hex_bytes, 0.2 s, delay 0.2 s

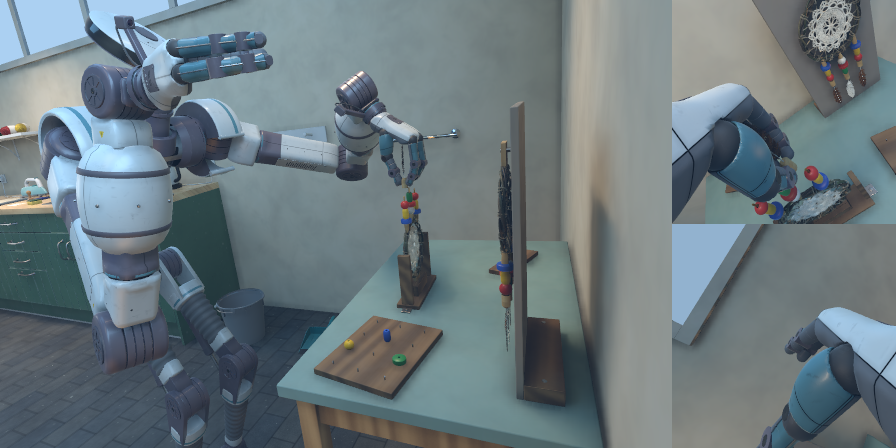R -98 -95 598, 99 -3 14, 15 9 -99, 119, tips 21 -14 152, 30 130 154, 6 130 155. L 149 174 1027, 0 100 0, -86 0 51, 5, tips 22 -45 153, 30 -74 154, 6 -65 154. Base. Camera 501, -3 25 97, 99 13 0

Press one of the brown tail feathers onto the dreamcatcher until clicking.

80080080080080080000080080080080080080080080080082E80782D80C7FB7F7FFF80080080080480E801800800800800800800
